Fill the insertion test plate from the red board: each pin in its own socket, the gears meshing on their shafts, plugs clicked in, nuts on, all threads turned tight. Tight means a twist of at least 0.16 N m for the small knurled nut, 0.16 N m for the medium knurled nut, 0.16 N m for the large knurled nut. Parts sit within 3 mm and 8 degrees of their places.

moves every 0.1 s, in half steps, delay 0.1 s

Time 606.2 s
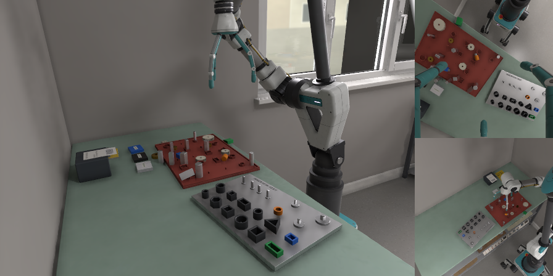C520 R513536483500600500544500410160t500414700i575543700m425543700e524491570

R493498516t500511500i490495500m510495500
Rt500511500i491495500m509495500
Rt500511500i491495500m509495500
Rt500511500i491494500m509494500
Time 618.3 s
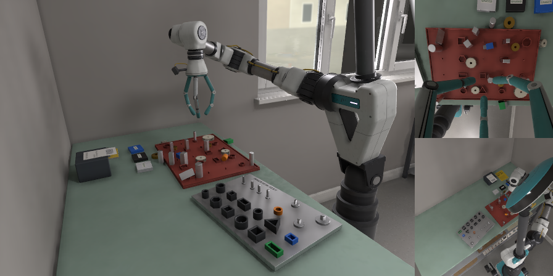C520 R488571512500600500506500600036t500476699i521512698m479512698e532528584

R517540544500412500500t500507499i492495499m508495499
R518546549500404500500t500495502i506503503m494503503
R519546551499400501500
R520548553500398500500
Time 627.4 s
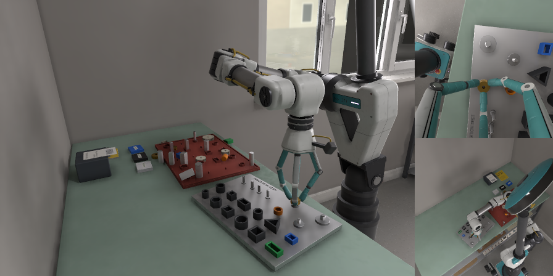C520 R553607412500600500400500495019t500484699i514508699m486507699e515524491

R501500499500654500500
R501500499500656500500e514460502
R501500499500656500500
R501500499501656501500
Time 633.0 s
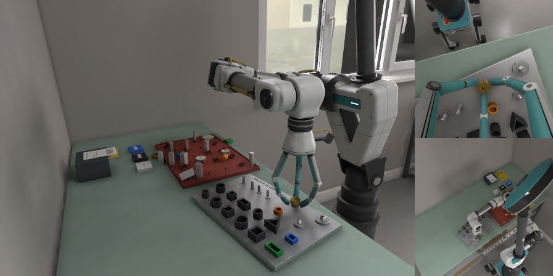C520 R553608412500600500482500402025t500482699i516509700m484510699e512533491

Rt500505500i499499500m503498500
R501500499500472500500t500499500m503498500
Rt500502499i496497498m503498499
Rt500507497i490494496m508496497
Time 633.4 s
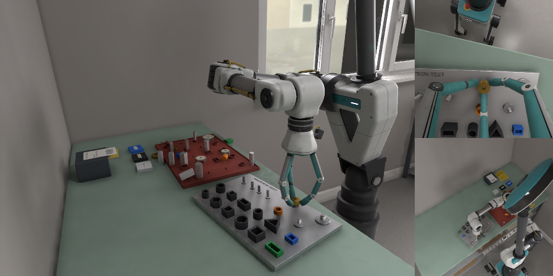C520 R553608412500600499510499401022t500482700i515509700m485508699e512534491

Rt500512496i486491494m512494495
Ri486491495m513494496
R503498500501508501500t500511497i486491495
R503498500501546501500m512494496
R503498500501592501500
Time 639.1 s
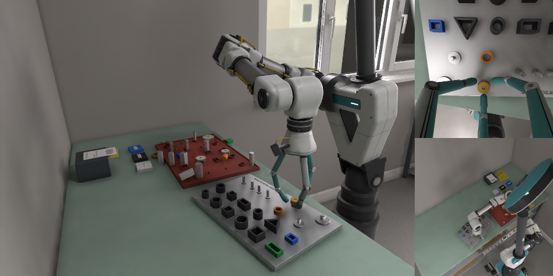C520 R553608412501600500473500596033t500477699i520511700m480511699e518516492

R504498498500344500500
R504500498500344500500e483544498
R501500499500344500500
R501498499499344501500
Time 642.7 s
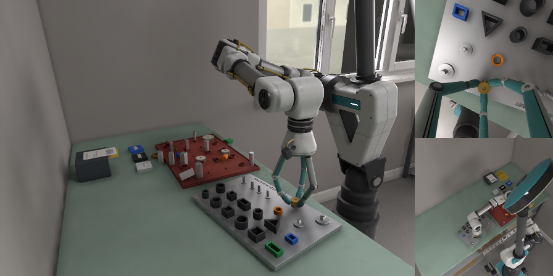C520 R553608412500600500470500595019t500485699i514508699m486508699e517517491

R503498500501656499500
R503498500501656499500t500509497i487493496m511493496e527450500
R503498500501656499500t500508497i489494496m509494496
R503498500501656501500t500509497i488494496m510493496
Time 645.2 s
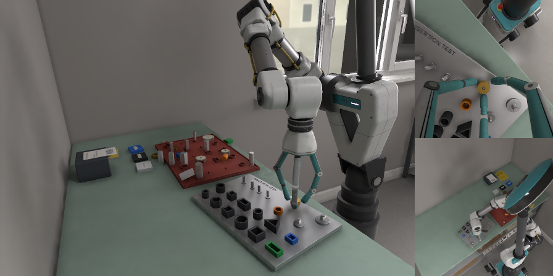C520 R553608412500600499569500427033t500477699i520512700m480511699e538490488

R501498499499348501500e446556513
R501498499499346501500
R501498499499346501500
R501498499500346500500
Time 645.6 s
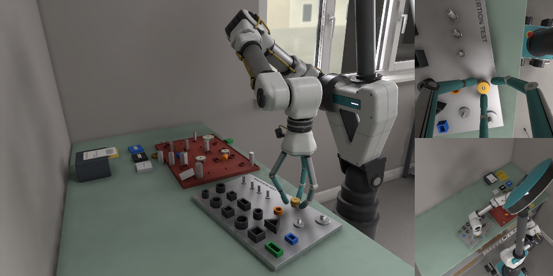C520 R553608412500600499600500498033t500477699i520512700m480511699e529498490

R501500499500346500500
R501498499500344500500e466554502
R501498499499344501500
R501498499499344501500
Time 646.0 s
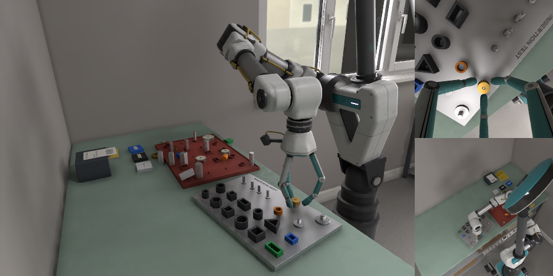C520 R553608412501600500569499572033t500477699i520512700m480511699e523507491

R503498500499344501500
R503500500500344500500
R503500497500344500500e477548501
R503498497500344500500
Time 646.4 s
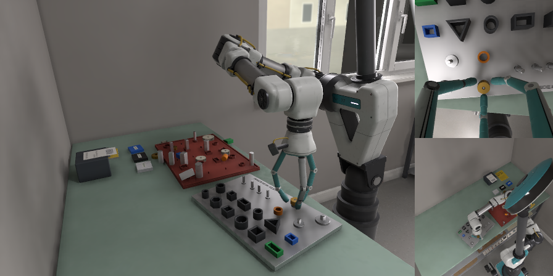C520 R553608412501600500493500600033t500477699i520512700m480511699e518515492

R503498497499344501500
R503498500499344501500
R503498500499346501500e486538501
R503500500500346500500
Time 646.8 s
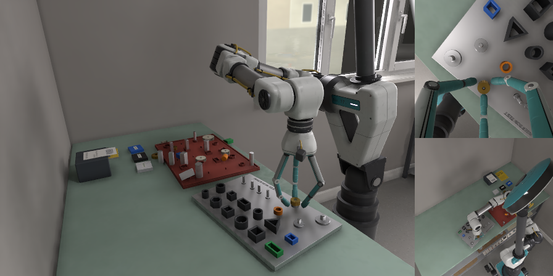C520 R553608412500600500421500562033t500477699i520512700m480511699e516522491

R501498499500344500500
R503500500500344500500e490536499
R501498499500344500500
R503498500500344500500
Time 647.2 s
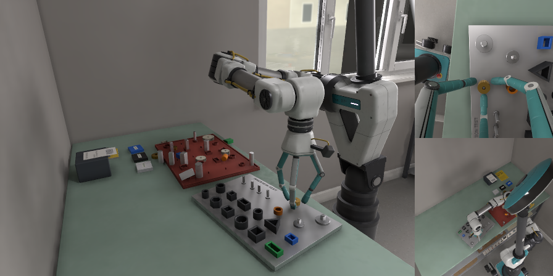C520 R553608412500600500401500484033t500477699i520512700m480511699e514527491

R504498498500344500500
R501500499500344500500t500502500i496498499m502499500e492530500
R501498499499344501500t500504500i495497499m504498500
R503498500499352501500t500504500
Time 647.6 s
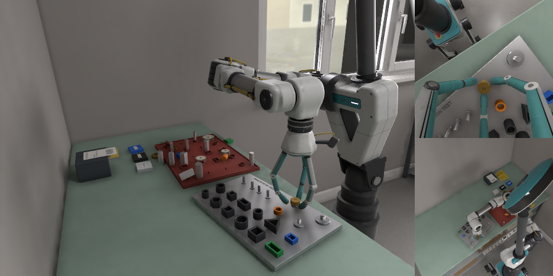C520 R553608412500600500446500416032t500478699i519511700m481511699e513532491

R503498500499390501500t500504500i496498500m504498500
Rt500504500i496498500m504498500
Rt500504500i501500500m504498500
Rt500501499i498498499m502499499
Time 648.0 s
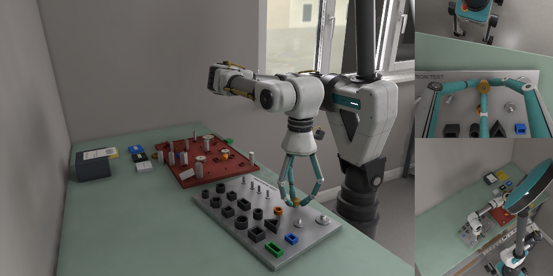C520 R553608412500600499508499400022t500483699i515510700m485509699e512535491

Rt500505498i492494497m507496497
Rt500507497i488493496m510495496
R504498498500506500500i489493496m509495497
R503498500500546500500t500506498
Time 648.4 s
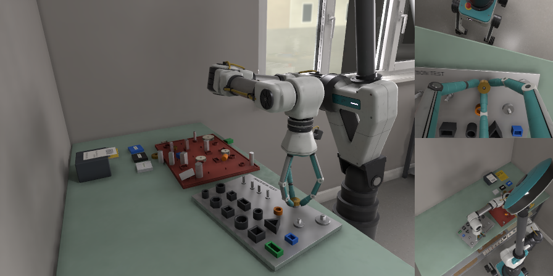C520 R553608412500600499511499401020t500484699i514509699m486508699e512536491

R501498499501590499500e503484503
R501498499503628500500i490495497
R503498497503646500500
R504498498501652501500
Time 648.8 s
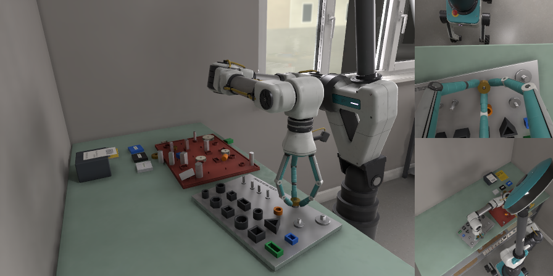C520 R553608412500600500467500406020t500484698i514508699m486508699e513533491

R503498500500654500500t500507498i488494496m510494497e507472501
R503498500500656500500t500508498i487493495m511493496
R501498499500656500500t500509497i485493494m513493495
R501498499500656500500
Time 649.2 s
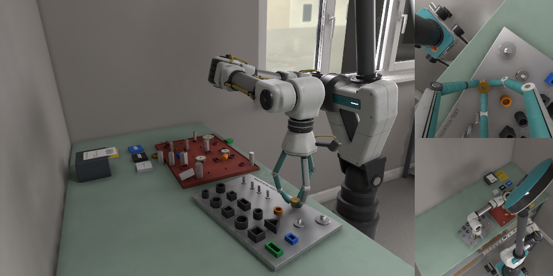C520 R553608412500600500413500451020t500484699i514508699m486508699e513529491

R501498499500656500500i486493495e510466504
R501498499500656500500
R501498499501656501500
R501498499501656501500
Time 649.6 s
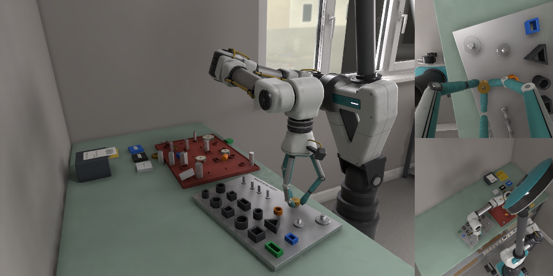C520 R553608412500600500405500531019t500484698i514508699m486508699e515524491

R501498499500656500500
R501498499500656500500e514460505
R503498500500656500500
R503498500500656500500t500508498i487494496m512493496
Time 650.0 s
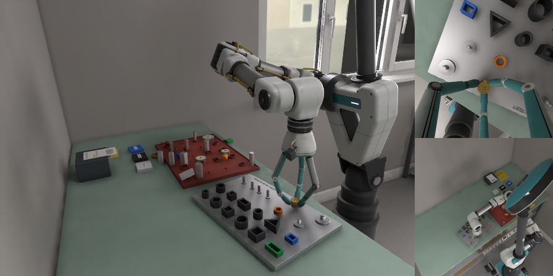C520 R553608412501600500459500591019t500484698i514508699m486508699e517519491

R503498500501656501500t500509498i486493495m513493495
R503498500500656500500e524454500
R501498499500656500500t500508498i487494496m511493496
R501498499500656500500t500509497i486493495m513493495
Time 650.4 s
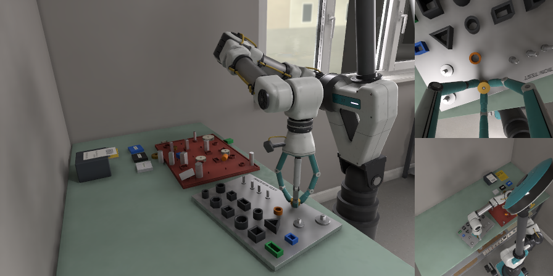C520 R553608412500600500540500592019t500484699i514508699m486508699e520511491

R503498500500656500500t500508498i488494496m511494496e535446497
R503498500501656499500t500506499i490496497m509495497
R503498500501656499500t500506498i489495496
R503498500501656499500t500508498i488494496m511494496
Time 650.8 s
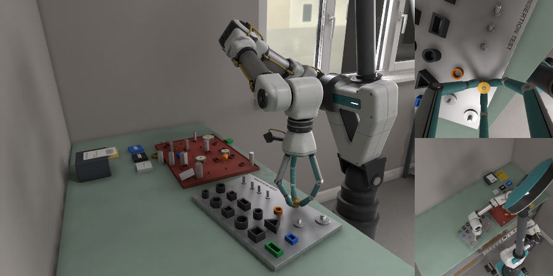C520 R553608412500600499595500532020t500484699i514508699m486508699e526503491

R501498499500656500500t500509497i487494495m513493495e552444487
R504498498501654501500t500510497i486493495
R503498500501648501500t500507498i489495497m510495497
R503498500500610500500t500502499i496498499m503498499
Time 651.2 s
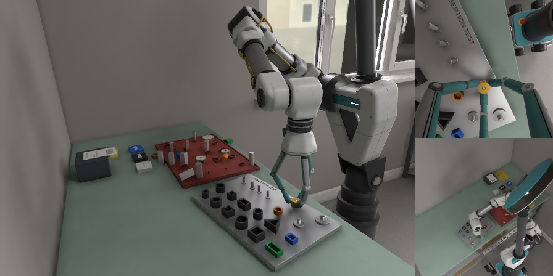C520 R553608412500600499587500452019t500484699i514509699m486508699e534494489

R501498499t500499500i501500500m499500500
Rt500499500i501501500m499501500
Rt500498500i502501500m499501500
Rt500498500i502502500m498501500
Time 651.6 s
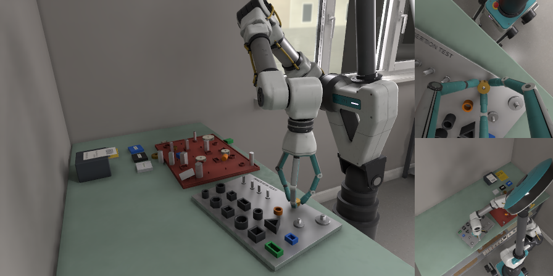C520 R553608412500600499556500417023t500482699i515509700m485509699e539489487

Rt500496500i503502500m497502500
Ri503502500
Rm498501500
hold
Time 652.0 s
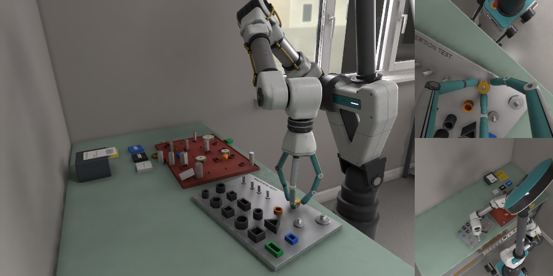C520 R553608412500600499555500417031t500478699i519511700m482511699e539489487

R503498500500494500500t500499500i501500500
R503498500500456500500m499500500
R503498500500414500500
R501500499500380500500
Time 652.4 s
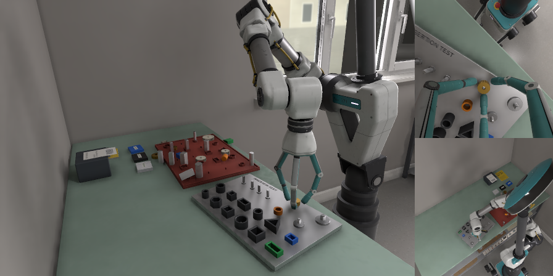C520 R553608412500600499564500423033t500477699i520512700m480511699e538489488

R501498499500364500500
R501498499500356500500
R504498498499354501500e454556507
R501498499499354501500
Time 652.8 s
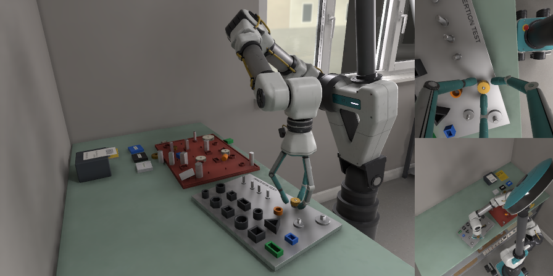C520 R553608412501600499599499483033t500477699i520512700m480511699e530497490

R501498499499354501500
R501498499499354501500
R501500499500352500500
R501500499500352500500e472548502
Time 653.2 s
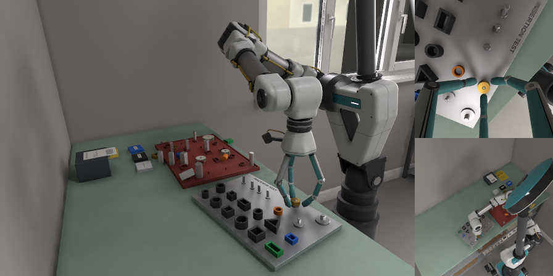C520 R553608412501600499582500558033t500477699i520512700m480511699e524505491

R503500500500352500500t500502500i497498500m503499500
R503498500499354501500t500504500i495497500m504498500
R504498498499360501500m504498500
R501498499499396501500t500504500i495497500m504497500
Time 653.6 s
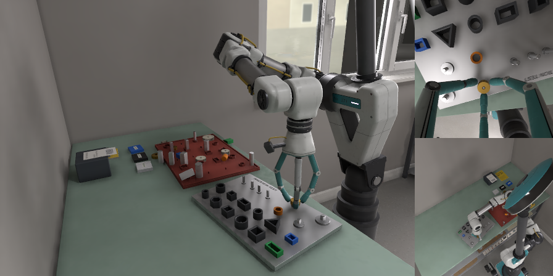C520 R553608412501600500507500600025t500481699i516509700m484509699e519514492

Rt500504500i495497500m504498500
Rt500504501i499499500m504498500
Rt500501500i497497499m504499499
Rt500505498i491494496m509496497
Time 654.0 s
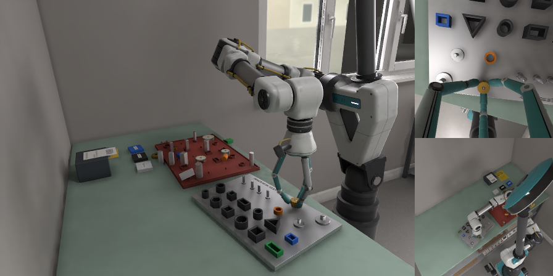C520 R553608412501600500481500598021t500483700i514509700m485508700e518517492

Rt500507497i489492496m511495496
R504500498500506500500t500509497i487492495m513494495
R504500498500534500500t500513495i481488492m520490492
R504498498500566500500t500515495i479487491m521489491
R503498500501594501500t500514495
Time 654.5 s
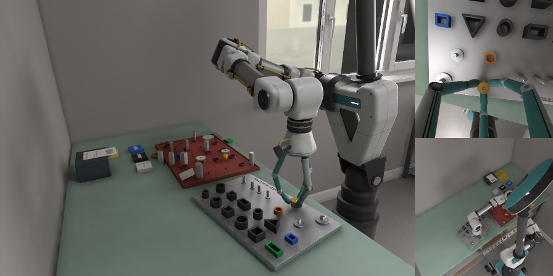C520 R553608412501600500485500599019t500484699i513508700m486508699e518517492

R501498499501608501500m520487491e516466501
R501498499500612500500
R501498499500610500500i478488491
R501498499500590500500
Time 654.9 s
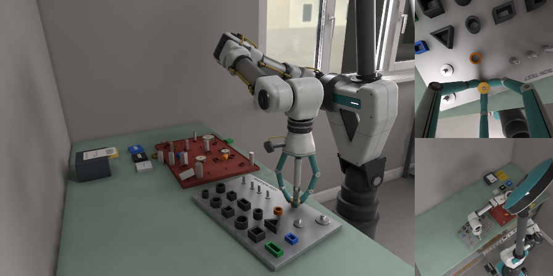C520 R553608412500600500536500593018t500484699i514508700m487508699e520512491

R501498499500568500500
R501498499500550500500
R503498500500540500500
R503498500500536500500
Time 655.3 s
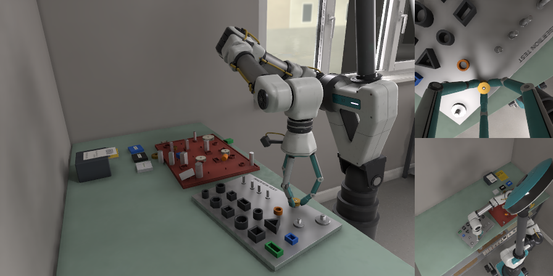C520 R553608412500600500572500570018t500484698i513508700m487508699e522508491

R503498500500534500500
R501498499500534500500e508486500
R501498499500534500500i478489490
R501498499500534500500
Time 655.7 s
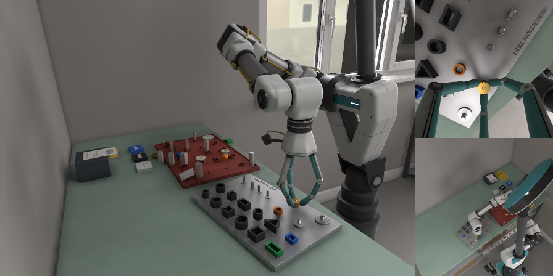C520 R553608412501600500584500555018t500484698i513508700m487508699e523506491

R501498499500534500500
R501498499500534500500
R503498497500534500500
R504498498500534500500
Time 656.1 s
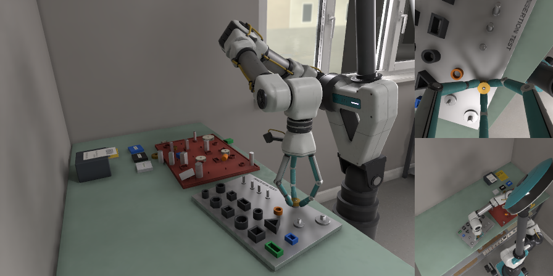C520 R553608412501600499592500539018t500484698i513508699m486508699e525504491

R504498498500534500500
R501498499500534500500
R501498499500534500500
R501498499500534500500
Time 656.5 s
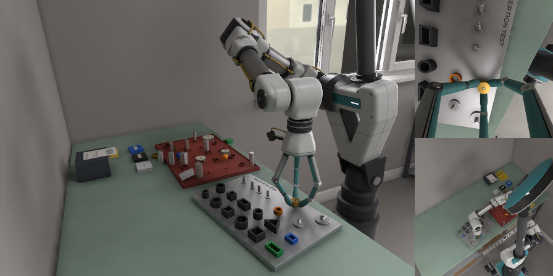C520 R553608412501600499598500519018t500484698i513508699m487508699e526502491

R501498499501534501500
R501498499501534501500
R503498497500534500500
R501498499500534500500
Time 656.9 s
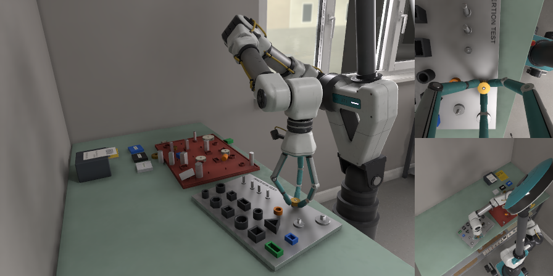C520 R553608412500600500600500503018t500484698i513508699m486508699e528500490

R503498500500534500500t500515495i477488490m521487491
R503498500500534500500t500517494i474486488m524485489
R504498498500534500500t500519493i471484487m527483487
R501498499500534500500t500516494i475487489m523486489
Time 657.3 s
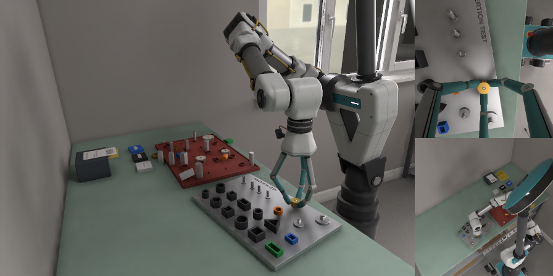C520 R553608412500600499599500485018t500484698i513508699m487508699e529499490

R501498499500534500500t500514495i478489491m520488491
R503498500500534500500t500515495i476489490m521487491
R503496500500534500500t500517494i473487488m523484489
R503496500501534501500t500519493i470486487m525482488
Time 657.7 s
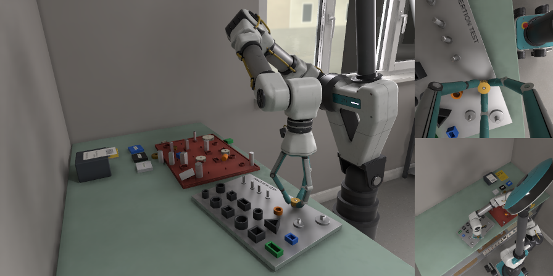C520 R553609412500600499594499467018t500484698i514507699m487509699e531497490

R503498500501532501500t500521492i468486485m527481486
R503498500500528500500m526480487
R503498500500522500500i468487486
R503496500500516500500
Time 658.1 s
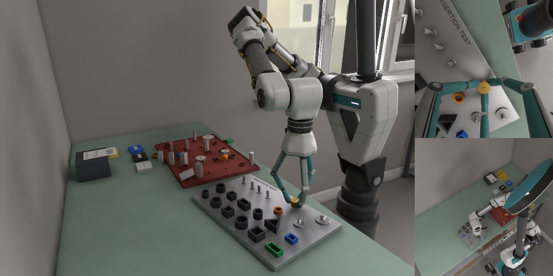C520 R553609412500600500588500452018t500485698i514506699m488509699e532495489

R503496500500514500500i467488486m525479487
R504498498500512500500e510490498
R503498500500512500500i467489486m524478487
R504498498500512500500
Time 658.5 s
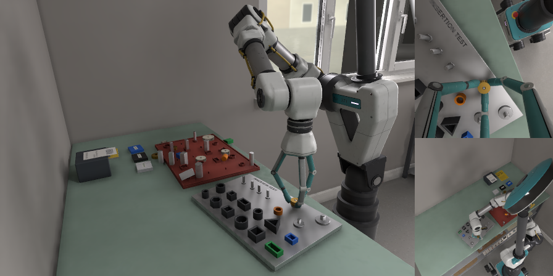C520 R553608412500600499583499444018t500485698i514506699m488509699e534493489

R504498498500512500500i466490486m524477487
R503496497500512500500
R503496497500512500500i466491486m524476487
R501498499501512501500
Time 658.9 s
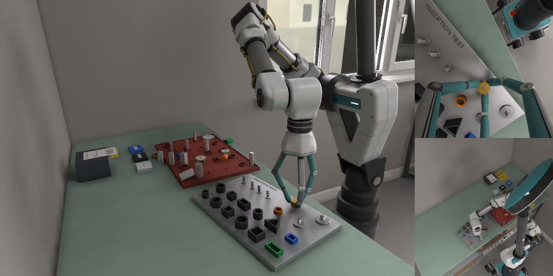C520 R553608412500600499580499439018t500485698i513506699m488510699e535492489

R501498499501514501500i467493486m524475486
R503498497500520500500
R500498497499526501500i466494486m524473486
R500498497499524501500
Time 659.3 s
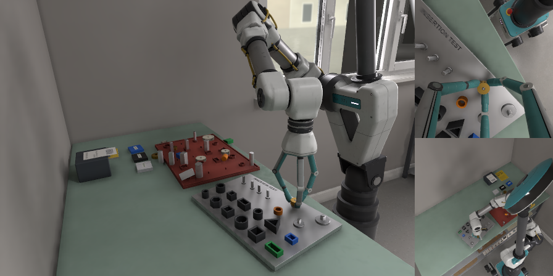C520 R553608412500600500575500433018t500485698i513505699m487510699e536491488

R500498497500520500500
R501498499500516500500i469489486m522472485
R501498499500514500500i472487487
R501498499500496500500
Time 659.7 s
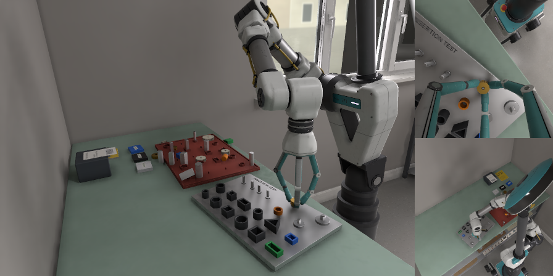C520 R553608412500600499568499427018t500484698i510510699m488510699e537490488

hold
Ri472487487m521472486
hold
hold
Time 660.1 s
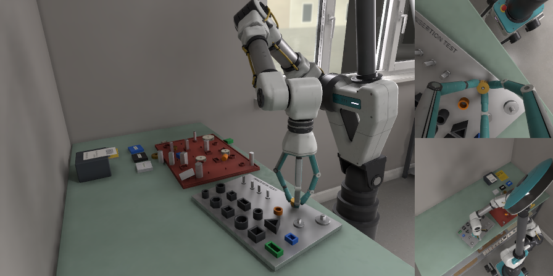C520 R553608412500600499569499428018t500483698i510510699m488509699e537491488

Rt500511497i486493495m512487495
Rt500501500i500500501m501500500
Rt500499500i501501500m499500500
Rt500499500m498500500
R503500500t500498500i501501499
Rt500497500m498500500
Rt500497499i502502499m497501499
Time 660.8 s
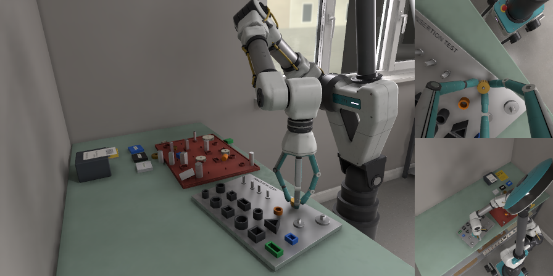C520 R553608412500600499569499428024t500480699i513511699m486511700e537491488

Rt500499500i502501500
Ri505502500m497501500
Rt500500501i505500501m497501501
R503486500t500499501m497500501
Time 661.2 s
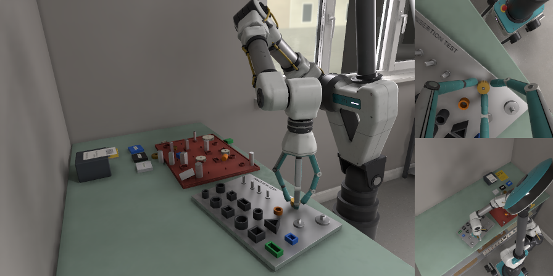C520 R553609412500600499569499428030t500479699i517513699m482512699e537491488

R501464501
R490440515499486501500t500496500i503501500m497501500
R467426540499466501500
R442432571500440503500
